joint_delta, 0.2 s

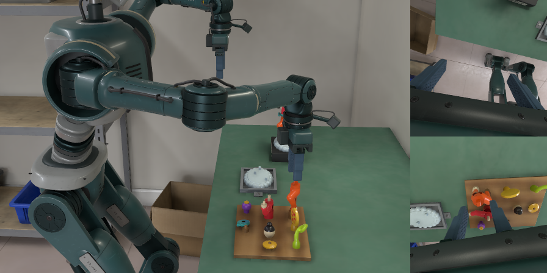R joints 89 29 -95 81 -90 84 -138, 531 -142 127, 0 0 -100, 17 -99 0, 40. L joints -7 109 17 126 -70 86 -140, 325 343 252, 0 0 -100, 0 -100 0, 110. Torso joints 375. Base. Camera 413 -1366 702, -8 93 -37, 100 8 -1

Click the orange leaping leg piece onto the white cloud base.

R499500499498500499496500 L500501500500500500500500 B500500500
